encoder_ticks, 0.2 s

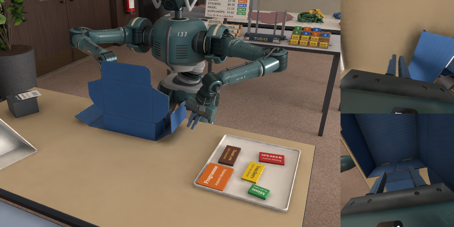R joints 97 35 -99 102 95 -84 -26, 448 -126 87, -2 -1 -100, 100 5 -2, 60. L joints 93 67 -101 109 104 -66 40, 430 245 62, 4 -36 -93, 3 -93 36, 8. Torso joints 303. Base. Camera 1531 695 709, -80 -40 -45, -44 90 -1
3151,2445,917,3207,3132,1089,1747,60,3103,2806,896,3290,3226,1298,2505,8,303,0,0,2048

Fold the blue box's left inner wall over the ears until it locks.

3141,2442,910,3199,3133,1092,1742,61,3102,2804,896,3287,3227,1298,2503,9,302,0,0,2048
